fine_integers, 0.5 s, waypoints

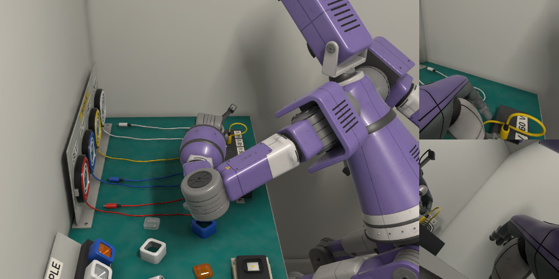R 298 -161 23, 93 16 -34, 34 6 94, 96, tips 15 -12 123, 21 106 124, 4 106 125, -13 107 122. L 446 73 80, -13 -66 -74, -97 24 -5, 13, tips 15 -28 124, 15 -67 125, 6 -43 73, -10 -40 65. Base. Camera -412 1272 954, 52 -68 -52, -79 -61 2
29776,-16075,2267,13584,16079,11258,9600,1493,-1206,12306,2112,10571,12422,394,10638,12530,-1255,10675,12160,44640,7339,7985,15290,-20014,6394,1255,1508,-2758,12400,1480,-6692,12512,606,-4334,7282,-1039,-4036,6537,0,0,0

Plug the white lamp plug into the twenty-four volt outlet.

29737,-16128,2274,13573,16081,11245,9600,1492,-1200,12307,2112,10562,12425,393,10631,12533,-1256,10666,12164,50494,9557,13565,15523,-23668,4715,1280,1494,-2773,12399,1404,-6733,12474,656,-4354,7438,-1039,-4036,6637,7,-28,4
